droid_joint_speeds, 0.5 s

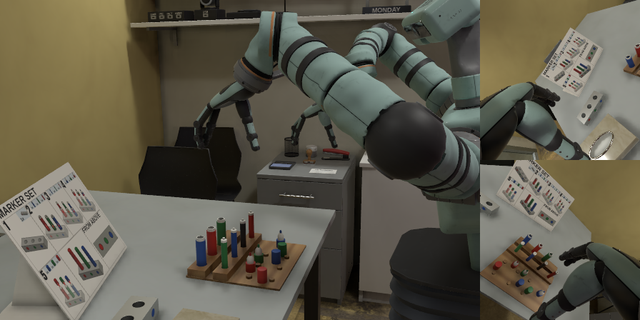R joints 132 55 -86 129 -125 98 -106, 399 -43 345, 0 1 -100, 100 0 0, 81, tips 13 -10 103, 20 89 104, 5 89 105. L joints 11 107 34 114 129 -98 66, 421 361 424, 1 0 -100, -100 0 -1, 81, tips 13 10 103, 18 -89 104, 3 -90 105. Torso joints 195. Base. Camera 12 1144 610, 43 -87 -24, -90 -44 -3

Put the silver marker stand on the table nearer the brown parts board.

[0.01, 0.02, 0.01, 0.04, 0.00, 0.01, 0.02, 0.00, 0.000, 0.000, 0.000, 0.000, 0.000, 0.000, 0.000, 0.000, 0.000, 0.01, -0.02, 0.03, 0.03, 0.02, -0.05, 0.05, 0.00, 0.000, 0.000, 0.000, 0.000, 0.000, 0.000, 0.000, 0.000, 0.000, 0.000, 0.199, 0.165, 0.363]
